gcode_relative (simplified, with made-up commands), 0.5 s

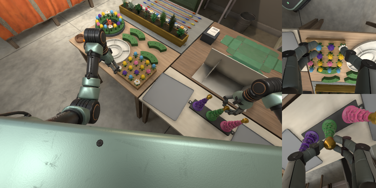R 385 -447 187, 0 0 -100, -89 -45 0, 17, tips 0 -18 145, 12 17 146, -12 16 146. L 557 230 229, 9 -7 -99, 59 81 -1, 50, tips 0 34 146, 12 -33 147, -12 -33 147. Base. Camera 115 6 815, 43 5 -90, 10 -99 0

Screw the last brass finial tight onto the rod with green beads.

T1 G91 G1 X-0.3 Y0.5 Z-0.3 A0.2 B0.1 C20.4 S25.6
T1 M100 (thumb) 0.0 -19.5 7.3
T1 M100 (index) 0.0 16.8 5.3
T1 M100 (middle) 0.0 15.3 4.8
T2 G91 G1 X0.0 Y0.0 Z0.0 A0.0 B0.0 C0.0 S50.0
